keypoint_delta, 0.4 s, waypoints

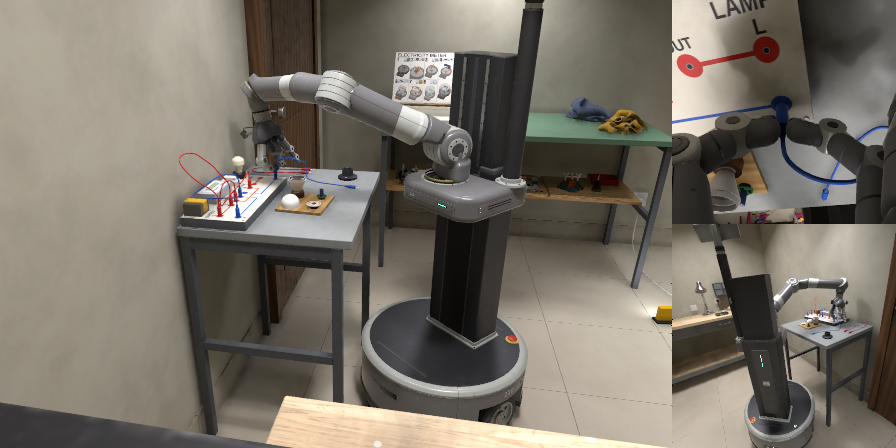R -218 533 1736, 18 98 -9, 44 0 90, 4, tips 0 -15 158, 30 102 174, 0 12 161, -30 108 170. Base. Camera 1396, 0 39 92, 100 1 0

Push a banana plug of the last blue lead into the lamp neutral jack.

R500515500503500503499500495t500520486i500506496m500469476r500493504 B500500500
